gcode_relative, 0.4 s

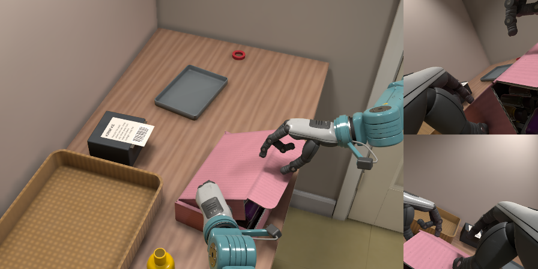R 606 20 189, 40 40 -82, 86 13 49, 24, tips 15 19 125, 15 74 126, 7 43 75. L 678 129 107, 25 -51 -82, -81 35 -46, 25, tips 15 -19 125, 15 -75 125, 6 -44 74. Base. Camera 332 709 960, 40 -60 -69, -83 -56 1

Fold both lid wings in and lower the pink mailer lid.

T1 G91 G1 X-1.7 Y8.5 Z-0.8 A0.0 B0.1 C-1.3 S24.7
T2 G91 G1 X0.0 Y0.0 Z0.0 A0.0 B0.0 C0.0 S25.5
T2 M100 (index) -1.2 0.0 -0.4
